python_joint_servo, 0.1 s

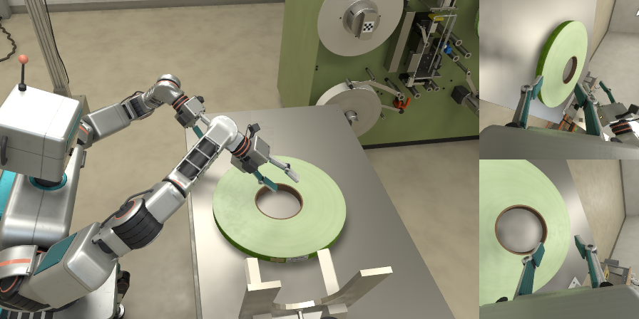R joints 146 3 -108 56 -119 90 -45, 843 -71 1119, 69 -13 -71, 67 -26 69, 74. L joints 95 46 -37 116 -130 94 80, 673 173 1075, 61 -57 -56, 40 -38 83, 76. Torso joints 140. Camera 562 -918 2045, 12 71 -69, 99 -15 2
right.servo_j([2.544, 0.048, -1.883, 0.982, -2.078, 1.572, -0.787])
right.gripper.move(0.074)
left.servo_j([1.653, 0.807, -0.649, 2.017, -2.276, 1.632, 1.388])
left.gripper.move(0.076)
torso.move(0.140)

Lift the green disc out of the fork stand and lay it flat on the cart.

right.servo_j([2.543, 0.047, -1.883, 0.979, -2.078, 1.570, -0.788])
left.servo_j([1.657, 0.803, -0.652, 2.011, -2.278, 1.632, 1.386])
